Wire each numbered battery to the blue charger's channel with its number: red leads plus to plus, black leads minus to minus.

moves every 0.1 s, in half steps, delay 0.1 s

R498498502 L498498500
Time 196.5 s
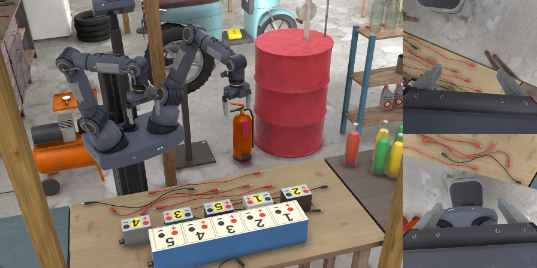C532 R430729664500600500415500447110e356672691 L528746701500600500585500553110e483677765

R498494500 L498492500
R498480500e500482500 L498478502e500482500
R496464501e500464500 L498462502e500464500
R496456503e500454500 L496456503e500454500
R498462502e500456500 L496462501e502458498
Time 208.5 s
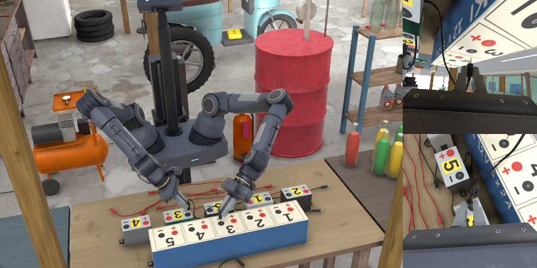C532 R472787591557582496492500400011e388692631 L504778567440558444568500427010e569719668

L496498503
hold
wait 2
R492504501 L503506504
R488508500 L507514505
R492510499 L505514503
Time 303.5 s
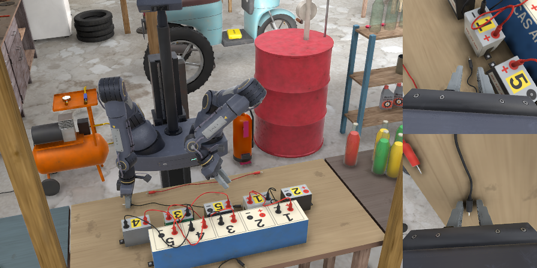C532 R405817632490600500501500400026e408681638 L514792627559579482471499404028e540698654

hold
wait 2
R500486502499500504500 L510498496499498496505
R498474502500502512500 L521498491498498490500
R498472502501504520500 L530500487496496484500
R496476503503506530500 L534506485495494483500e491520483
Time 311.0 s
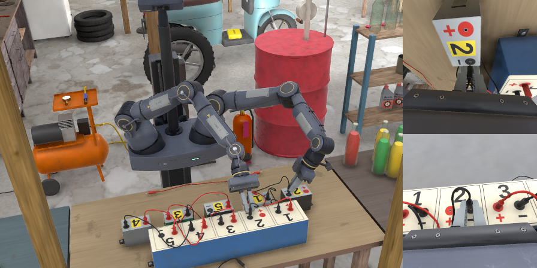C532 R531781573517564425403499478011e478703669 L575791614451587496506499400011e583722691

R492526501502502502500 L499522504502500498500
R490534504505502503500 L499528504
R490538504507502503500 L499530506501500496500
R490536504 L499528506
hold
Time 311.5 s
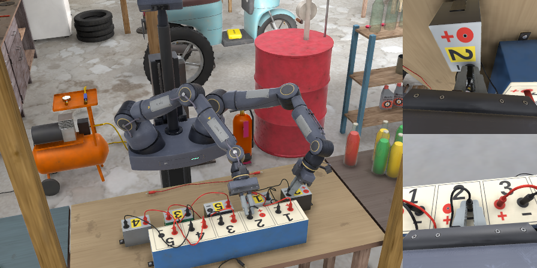C532 R531785573517564425402500478011e479706669 L575794614452587496506499400011e584724690

hold
R494514501504500501500 L499508504504502499500
R496500501500500500500 L498496502502502502500
R498496500 L498494500
hold
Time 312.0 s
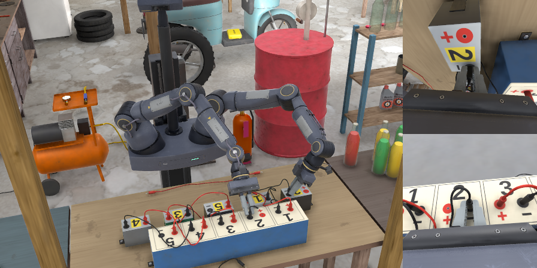C532 R531785573517564425403500478011e479706669 L575794614450587497506500400011e583725689

hold
R496496503498500500513 L498494502498500498513
R498498502 L498496502
hold
hold
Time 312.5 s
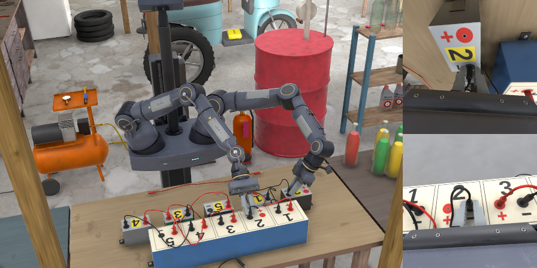C532 R531785573516564425402499478012e479706670 L575794614451587497505499400015e583724690

R496500501
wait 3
R498498502
hold
hold
R495478519502498502500 L502484502
R491456534505496505500 L510468502502498498500
R489432534510490515500 L514454510503498491500
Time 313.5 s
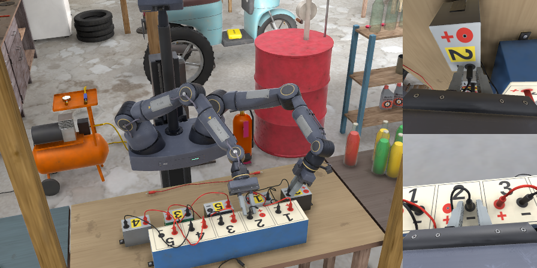C532 R531784574516564425403499477024e479704670 L576793614451587497505499400024e583723690

R484424529518484524500 L511448517503496483500
R470428531520480527500 L498452525505496477500e490444526
R452442540520480527500 L487460536506496475500e487440534
R435464551520482527500 L481470547506496473500e484436541
R425484554520482527509 L477480550506494473509
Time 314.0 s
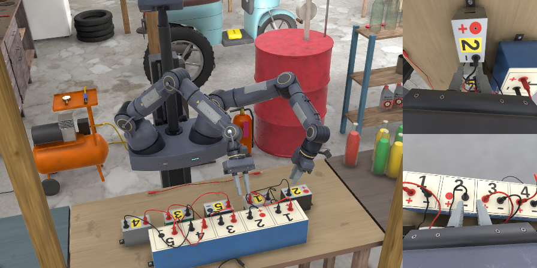C532 R525766583512577437409484463024e463686666 L577782619465594499509502400024e581711695

R420498557521482529500 L474488553506494473500
R418506557521482529500 L472494555506496473500
R418514559521482529500 L472496555506496475500
R420518559521482529500 L474498553504494475500
R422524557523482529500 L474502555506494473500
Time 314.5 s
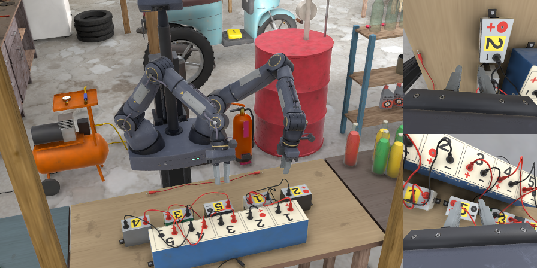C532 R505766598500589454422471444033e449675666 L571779633489599503514504401033e573694705

R424528556522482527500 L472504555506496473500
R423534554520480527500 L474506553506496475500
R423536554521480529500 L474510553506496475500
R425538552521482529500 L474516553506496473500
R427540552521482529500 L475518548506494473500e485488492
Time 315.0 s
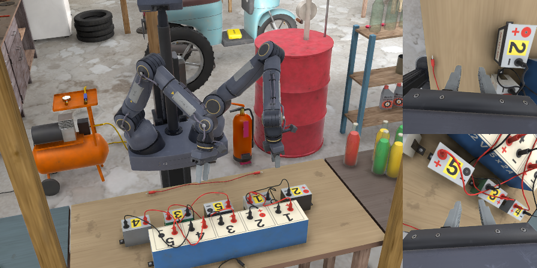C532 R487773611485594468441466427033e442672664 L565781645511599507519505402033e564682708

R425540554521482529500 L475522548506494473500
R427538552520482527500 L477526548506494475500
R423540554521482529500 L477530548506496475500
R425540552520482527500 L478530544506496475500
R427538552521480529500 L478532544506494473500
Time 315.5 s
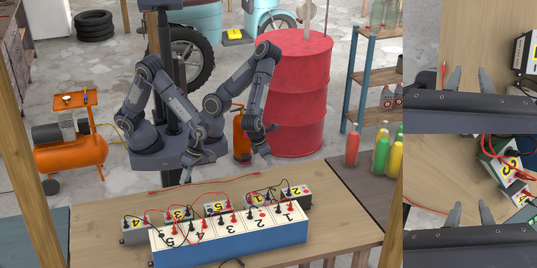C532 R468783624465592482463468413033e442673662 L559787658534593513525505403033e561680704

R425538550521480529500 L478534542506494473500
R425538552521482529500 L478534542506494473500
R427536550520482527500 L480534542504494473500e513560415
R427536550520480527500 L480536544504494473500
R429536549520482527500 L480536540506494475500
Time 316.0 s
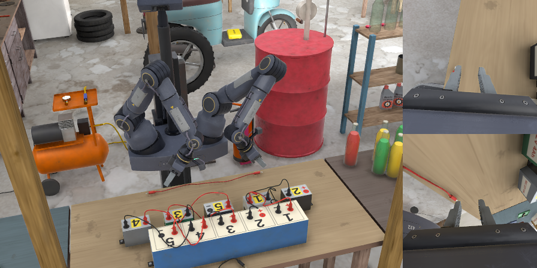C532 R446795639442581490489481403033e448678659 L553797670556580520531503405033e564691685

R428540548521482529500 L480538538506494475500
R432544545518482528500 L483536533506496475500
R449544534516486522500 L488534524503496481500
R469540523510490513500 L492528513502498490500
R485526510505496505500 L497516507
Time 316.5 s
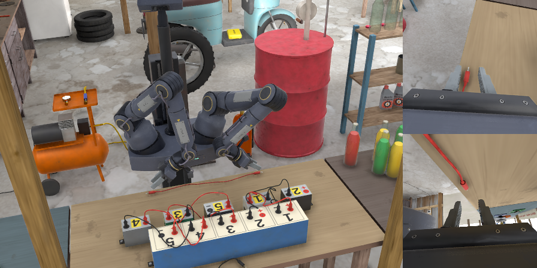C532 R430806650426566492508497400033e460690655 L549807679571565526535500406033e561711662

hold
R498500502500500500500
hold
R498502500 L498502500
R500518500 L496518501
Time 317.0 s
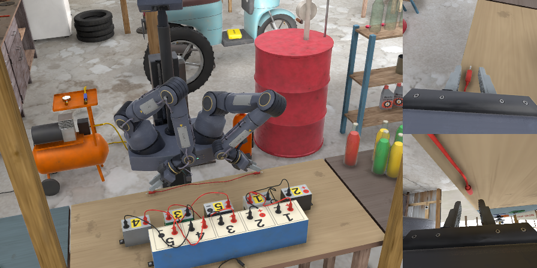C532 R428809651424564492510500400033e463694654 L549809679572564527535500406033e560715659

R500536500500502500467 L496534503500500500467e504542485
R498536500 L496534503
R498524500 L498524502
R498512502 L498510500
hold
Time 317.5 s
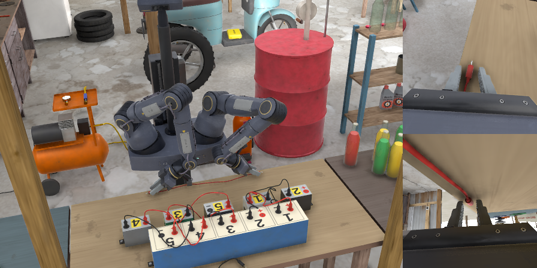C532 R428816651424564493509500400017e467700653 L549816679572564527535500406033e561722656

hold
hold
hold
R506478499499502496500 L498482498498498500500
R517452495495504493500 L499466492496498503500
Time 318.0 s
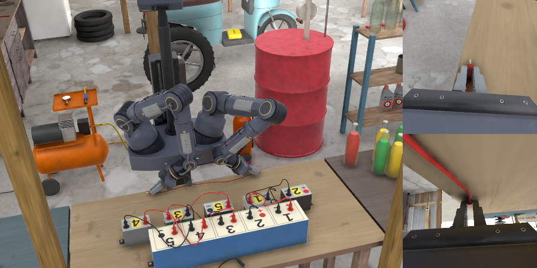C532 R428816651424564493509500400011e467700653 L549816679572564527535500406011e561722656

R532432485490512485500 L505460483492498511500
R545424475484518478500 L514464476489496520500
R554424467482520474500 L521470468486494524500
R559424465482520474500 L525474464484494525500e529428599
R561424462480520475500 L528474461484494525500
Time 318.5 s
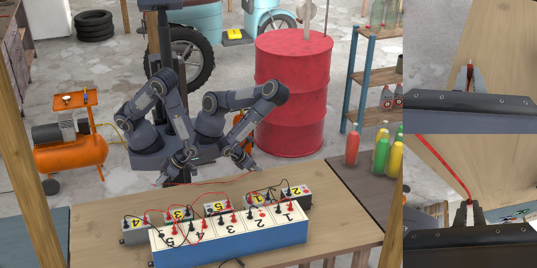C532 R438800646433574494497489401011e453682657 L552808674562574524539497408011e565705670

R561426462480520477500 L530476461484494525500
R561426462482520476500 L530478459484496525500
R561426460482522474500 L528480459484496525500
R561426460482522474500 L528478461484494525500
R563428460480520475500 L528478461484494525500
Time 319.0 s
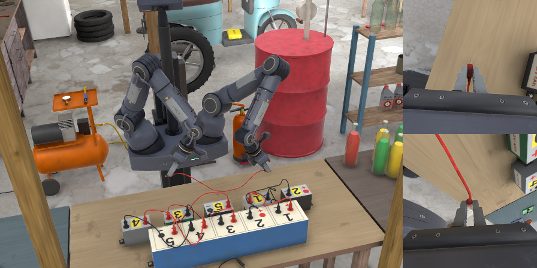C532 R453782637449585492477477405011e437670663 L559803664544588516544494410011e568690694

R568434455480520473500 L530478459482494525500
R574444452482520474500 L528478459484494525500
R579458447482520474500 L528476459484494525500e509500543
R583470445482520474500 L528476459484494525500
R584482442480520475500 L528478461484494525500
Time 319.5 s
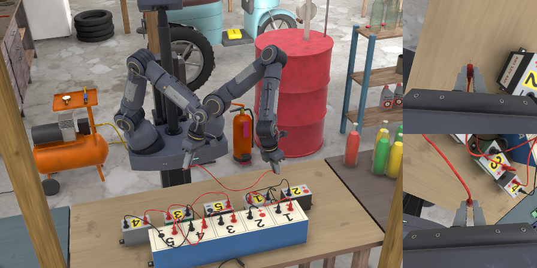C532 R474764623469594484451470418011e434668666 L568797652520598502551491414011e568686707

R590490440480522473500 L528476459484496527500
R590498442480520473500 L528476461484496525500
R588500442482520472500 L528474461484494525500
R588500440482520474500 L528474459484494525500
R586500440480520475500 L528474459484494525500
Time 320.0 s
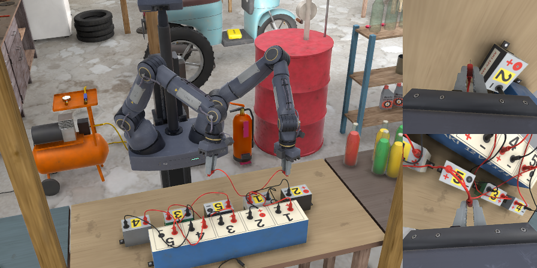C532 R498762608487595472430471435011e445674663 L576791641497599488557492418011e572691715

R586500440480520473500 L528476461484494525500
R588500440480520473500 L528474461484494525500
R588504438480520473500 L528474459484494525500
R588510440480520473500 L530476459484494525500
R584518440480520475500 L530480457484494525500
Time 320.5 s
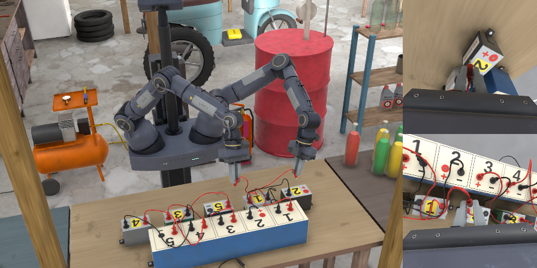C532 R522762591502590457413480454011e459685660 L585784630476593473563494423011e580701717

R582530443480520475500 L530486457484494525500
R567548451482520474500 L526504462484496525500
R551562462482518474500 L520520471485496523500
R527562478485514480500 L510530484489496518500e519564495
R509554493490510487500 L501530494494496511500e514552500
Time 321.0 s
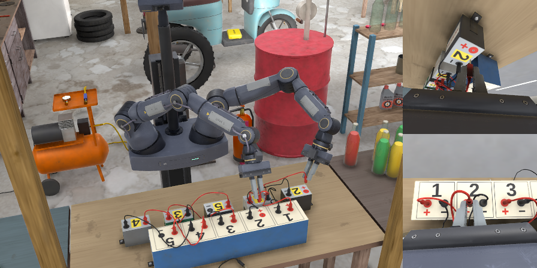C532 R541772577512580441404495473011e472704657 L592784620457581459567498426011e586717714

R498528500 L498516500497498505500e506526501
hold
hold
R496500503 L496498501
R496500503500500498500
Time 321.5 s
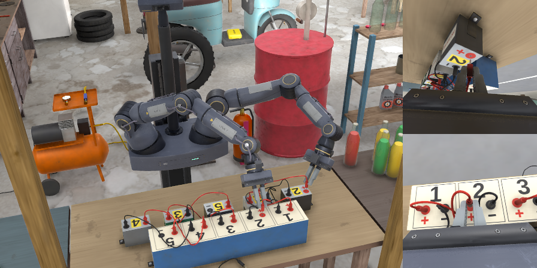C532 R543779576514577437403499478011e475708658 L593788619454577456569500427011e588723714

hold
hold
L498498502
R498500500 L498500502
R498504500 L498506502
R496508501 L498510502
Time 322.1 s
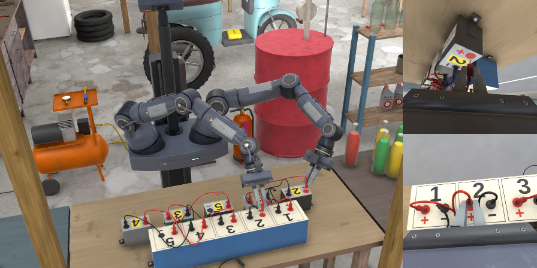C532 R543780576514577437403500478011e475708658 L593788619454577456569500427011e588724714

R496510503 L498510502
R496516503500500502500 L498514502
R494526503502500502500 L499520504502500498500
R492534503505502503500 L499526504504500497500
R489542506507502503500 L499530506506500497500
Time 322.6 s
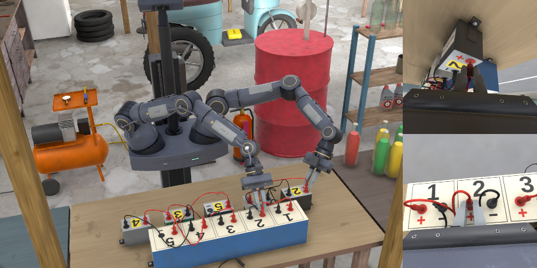C532 R543783576514577437403499477011e476710658 L593792619454577456569500427011e588725714

R489544506 L499530506506500497500
R489542506509500505500
hold
hold
R492516503505502503500 L499510504504500497500
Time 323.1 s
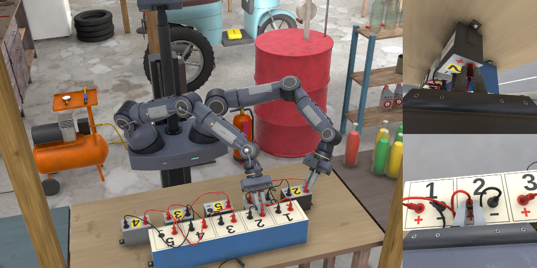C532 R543785576514577437403500477011e477712657 L593794619454577456569500428011e589727713

R496500501500500502500 L498498500500500500500
R496496501500500500500 L498496500
L498494500
hold
hold
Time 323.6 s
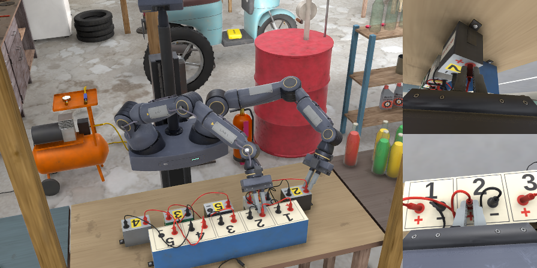C532 R543785576514577438403500477011e476711658 L593794619454577456569500427011e589726713

R498498500498500500513 L498496500498500500513
hold
L498498500
hold
hold
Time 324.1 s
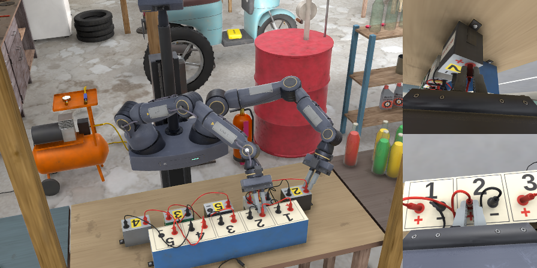C532 R543785576514577437403499477011e477711658 L593794619454577456569500427011e589726713

hold
hold
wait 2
R494476515502498500500 L501488508
R490450528502496502500 L506478511500500498500
R490420530503486506500 L507470517501502496500
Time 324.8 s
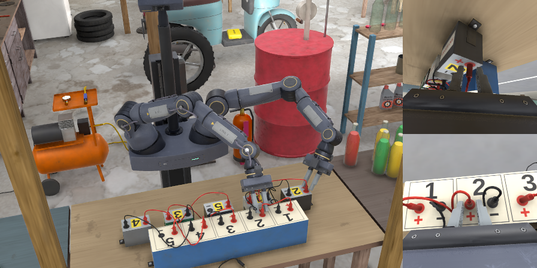C532 R542784577514577438403499477024e476709659 L593793619454577456569500427024e589726714

R487410518506476511500 L503470520505504493500
R459420496506472515500 L499470520508506487500
R428440477508470515500 L495472521509508482500
R406470466508472515500 L489476522509510482500
R399486461508472513516 L487476522509510482504
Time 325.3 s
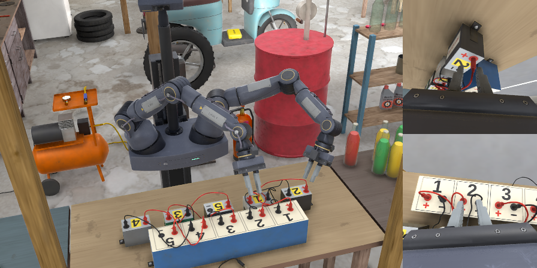C532 R534765579518581445410491458024e464693656 L594786624459583461566497425024e586717715

R399498465506470513500 L487478522509508482500
R397500463506470515500 L488478524509508482500
R395500462506470515500 L486478524509510482500
R397500461508472515500 L483478523509510482500e484468504
R395500462508472515500 L481478521509508482500e483468505
